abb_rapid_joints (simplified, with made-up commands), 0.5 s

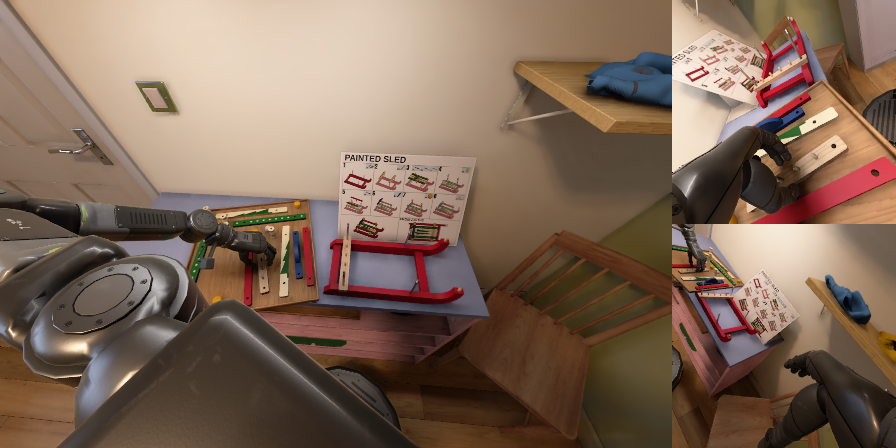R joints 74 59 -31 77 95 -103 -36, 470 -399 410, 0 0 -100, 57 82 0, 96, tips 15 -12 123, 21 106 124, 4 106 125, -13 107 122, -28 104 102. L joints 82 105 -128 107 129 -23 -77, 231 456 35, 0 0 -100, -78 63 0, 32, tips 15 -23 125, 24 -70 126, 6 -71 125, -10 -40 66, -22 -40 59. Torso joints 363. Base. Head 34 49. Camera 57 45 653, 54 37 -75, 57 -82 0
T_ROB_R: MoveAbsJ [74.3,58.5,-30.6,77.2,94.9,-103.3,-36.1], v10, fine, tool0;
T_ROB_R: g_MoveTo 96.0;
T_ROB_R: Set_thumb [15.0,-12.0,123.1];
T_ROB_R: Set_index [21.1,105.7,124.2];
T_ROB_R: Set_middle [4.0,106.3,125.3];
T_ROB_R: Set_ring [-12.5,106.7,121.6];
T_ROB_R: Set_little [-28.1,104.4,102.2];
T_ROB_L: MoveAbsJ [82.5,104.6,-127.6,107.5,129.1,-22.9,-77.0], v10, fine, tool0;
T_ROB_L: g_MoveTo 32.3;
T_ROB_L: Set_thumb [14.9,-23.0,124.5];
T_ROB_L: Set_index [23.8,-70.1,125.8];
T_ROB_L: Set_middle [6.1,-70.6,125.5];
T_ROB_L: Set_ring [-10.1,-40.1,66.2];
T_ROB_L: Set_little [-21.7,-39.6,59.1];
Set_torso [363.2];
Set_base [0.0,0.0,0.0];
Set_head [34.4,48.6];

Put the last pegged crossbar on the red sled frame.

T_ROB_L: MoveAbsJ [84.9,103.1,-131.9,105.8,132.6,-21.2,-80.9], v40, fine, tool0;
T_ROB_L: Set_thumb [14.9,-22.3,124.5];
T_ROB_L: Set_middle [6.0,-70.6,125.4];
T_ROB_L: Set_ring [-10.4,-40.2,65.8];
T_ROB_L: Set_little [-21.5,-39.5,59.1];
Set_base [0.1,0.0,0.0];
Set_head [34.3,48.6];
